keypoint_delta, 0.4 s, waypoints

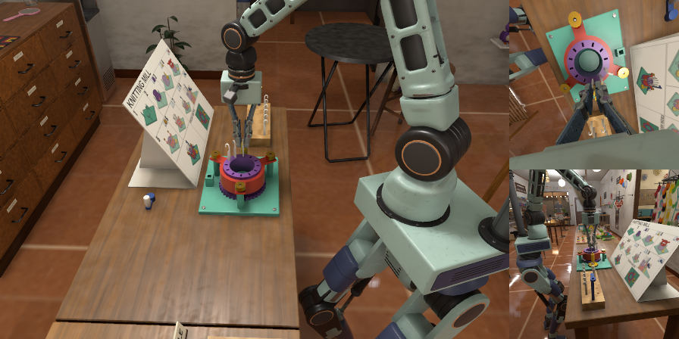R -29 579 843, 0 100 0, -100 0 4, 8. Base. Camera 1573, 0 63 78, 100 0 0

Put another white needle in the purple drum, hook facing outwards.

R503450519503499495495499503
